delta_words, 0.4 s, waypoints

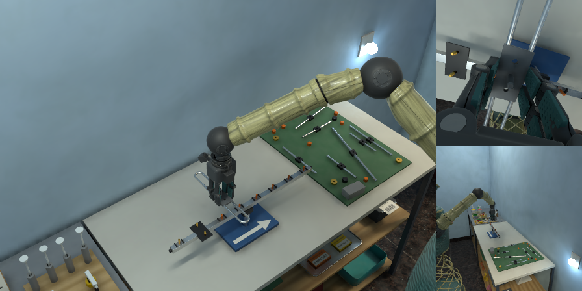R 5 1228 1137, 1 100 0, 80 -1 60, 39. Base. Camera 2231, 0 67 75, 100 0 0

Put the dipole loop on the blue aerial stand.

R left 35 down 3 near 42 tipaway 0 close 10 B500500500
